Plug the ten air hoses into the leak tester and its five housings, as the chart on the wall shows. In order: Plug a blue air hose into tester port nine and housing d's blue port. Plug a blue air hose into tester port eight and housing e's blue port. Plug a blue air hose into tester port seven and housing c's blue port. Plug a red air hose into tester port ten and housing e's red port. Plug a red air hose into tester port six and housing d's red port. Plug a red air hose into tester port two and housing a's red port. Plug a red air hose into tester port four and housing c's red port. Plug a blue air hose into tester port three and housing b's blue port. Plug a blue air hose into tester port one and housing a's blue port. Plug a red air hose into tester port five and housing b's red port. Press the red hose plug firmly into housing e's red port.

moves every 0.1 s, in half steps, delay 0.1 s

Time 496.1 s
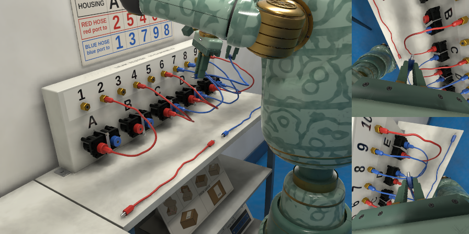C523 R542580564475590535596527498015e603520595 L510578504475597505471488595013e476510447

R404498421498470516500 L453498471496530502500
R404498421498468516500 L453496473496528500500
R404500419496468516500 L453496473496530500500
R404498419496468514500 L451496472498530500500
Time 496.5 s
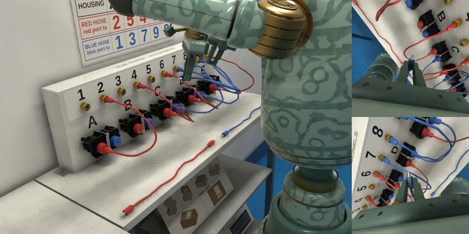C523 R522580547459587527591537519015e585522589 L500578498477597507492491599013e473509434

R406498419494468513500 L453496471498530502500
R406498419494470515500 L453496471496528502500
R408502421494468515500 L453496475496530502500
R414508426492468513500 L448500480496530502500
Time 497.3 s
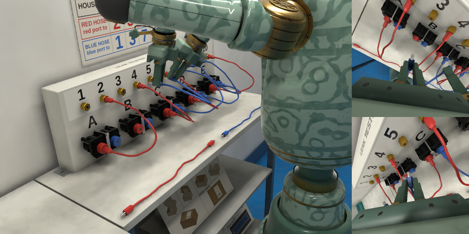C523 R488587518439579497567554551015e567539577 L477579492481597512536496593013e471511418

R487600487491470511500 L428530554498528504500
R488606483491472511500 L434528549498528504500
R479598471493476509500 L452524537500522504500
R472590465493482505500 L469520525500518502500
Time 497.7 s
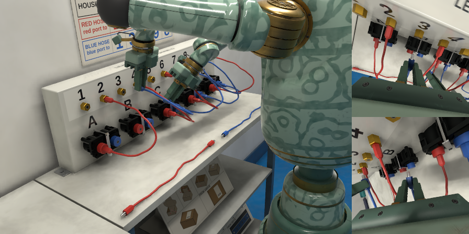C523 R485607513436574478551562560015e570556575 L462586503482598512555499584013e471515426

R469570468496490504500 L484516514500510502500
R472550477 L491516507
R481528488 L497512506
R491514495 L500506504
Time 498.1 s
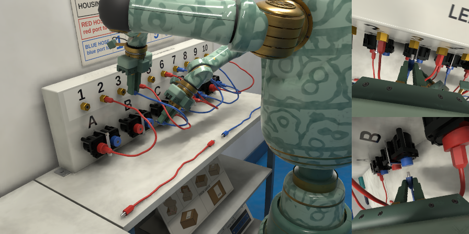C523 R479620507436572472546565561015e567563568 L458590505482597513560500580013e470517428

R498504500500500500500
L502500500500502500500
hold
hold
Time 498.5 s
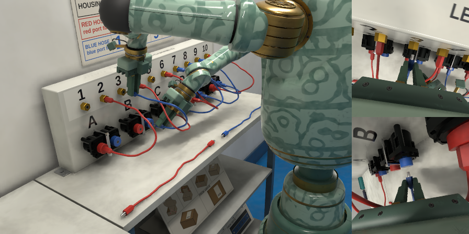C523 R478621507436572472546565561015e567563567 L458590506482597513560500580013e470518429

L500498498
R500500500
hold
hold
hold
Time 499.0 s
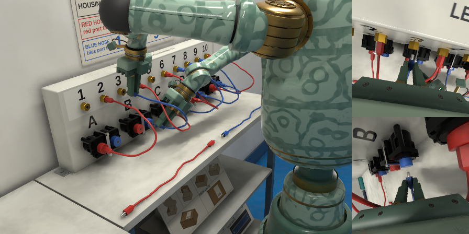C523 R478621507436572472546565561015e567563567 L458590506482597513560500580013e470518428

R498498502 L498498500498500498500
R495498506 L494498501498498496500
R493500507 L492498503497498494500
R491500507 L490498503
R491498507 L489498505
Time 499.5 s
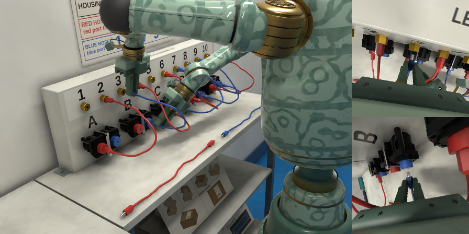C523 R477621508436572472546565561015e566563567 L457590506485598511560500580013e470518430

R489498509 L489498507500500500500
R487498511 L487498511
R487498513 L487500513
R487500511 L487500509
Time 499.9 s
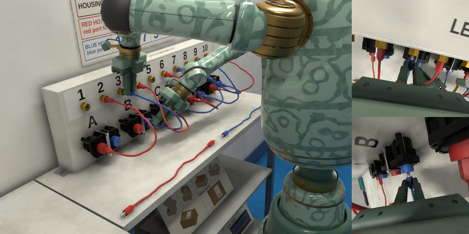C523 R475621509436572472546565561015e565562567 L454590507486598511559500580013e471518432

L489500507
hold
hold
R489500509 L489500509
R483500512 L483500512
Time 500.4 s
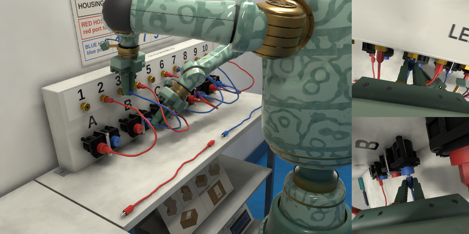C523 R474621510437572472546565561015e565561566 L454590508486598511559500580013e471518433

R478500516 L478500516
R476500519 L476500517
L478500518
L483500512
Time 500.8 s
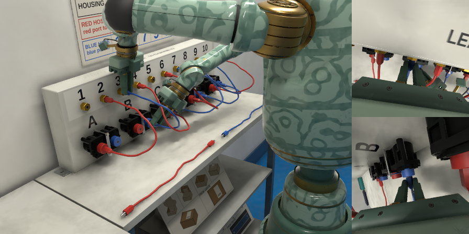C523 R473621511437572471546564561015e564560566 L453590509487599510559500581013e471519435

R489500509 L489500509
R496500504 L494500503
R500500500 L500500500
R504500498 L504500498
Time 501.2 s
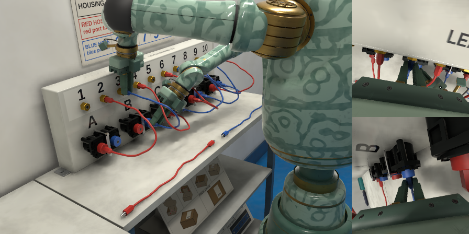C523 R473621511437572471546565561015e564561566 L453590509486598510560500580013e471518434

R504500498 L504500498
R504498498
hold
hold
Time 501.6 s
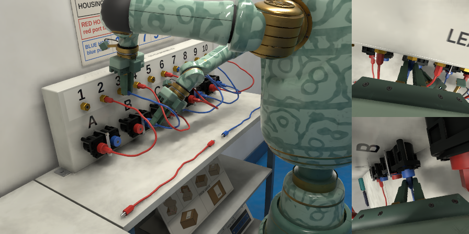C523 R473621511436572472546565561015e565561566 L453590509485598511560500580013e471518433

R502498500
hold
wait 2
R502498498500500500512 L504498496498500500514
hold
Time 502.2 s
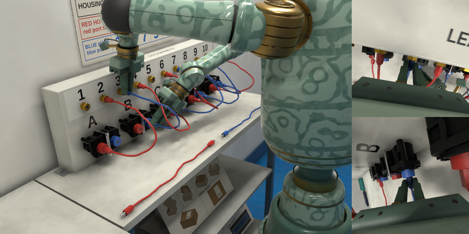C523 R473621511436572472546565561015e565561566 L453590509485598511560500580013e471518433

hold
hold
R502500500
R504498498
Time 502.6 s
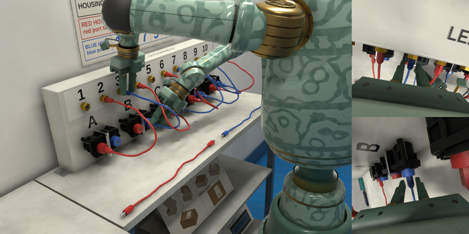C523 R473621511436572472546565561027e565561566 L453590508485598511560500580027e471518433

R508496499 L504496498
R512490501 L504490498
R517482506 L504482498
R525470511 L504474496
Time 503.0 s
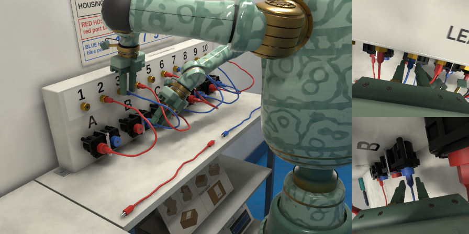C523 R475620511436572472546565561027e566561569 L453589508485598511559500580027e471517433

R535456514 L507462495
R542442519 L509450493
R542428519 L511440493
R535412514 L511434493
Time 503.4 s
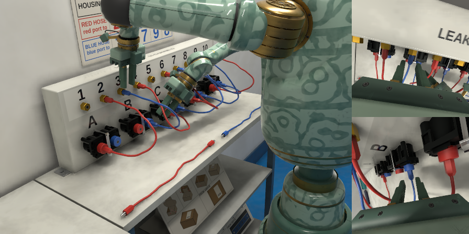C523 R482610514436571472546565561027e572554577 L455580507485598511560500580027e472512430

R525400509 L513434491500498500500
R514390504 L521442494500492500500
R506388501 L530460497502486500500
R508394505502504498500 L540482502502478502500
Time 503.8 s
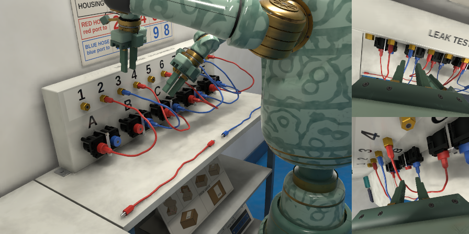C523 R487589516436572472546565561027e573540582 L458568506484598511556500583027e473505428

R517408514502508496500 L552502506502470502500
R533436528505516492500 L561516511500464502500
R551466544507524491500 L565526513500462502500
R572496560507530489500 L567528514502462504500
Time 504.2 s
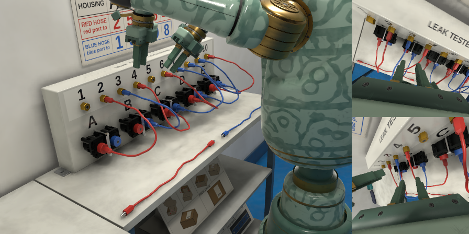C523 R492573521436574480553561559027e577528585 L469569508480598507536500593027e474505433

R583514570508534487500 L567528512502464504500
R588522574508536485500 L567528512502464502500
R592526577508536483500 L567528512502462502500
R592526577506536483500 L567528512500462502500
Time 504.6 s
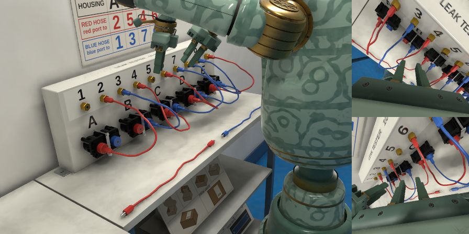C523 R509575535441581499571553547027e590525592 L483575510476597503510500600027e476506443

R592526575506536483500 L567528512500464502500
R594526575504536480500 L567528510500462504500
R596526575504538480500 L567528510500462504500
R594526575502536482500 L567528512500464504500
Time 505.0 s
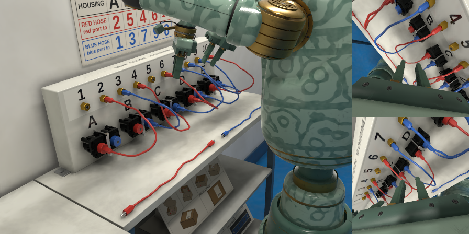C523 R526580549451586514585543530027e601523595 L495580512474596496486500599027e479508452

R596526573500536482500 L567528512500464502500
R596526573500538482500 L567528510498462502500
R597524571498538482500 L565528509498462502500
R597526571496538481500 L567528510498464504500
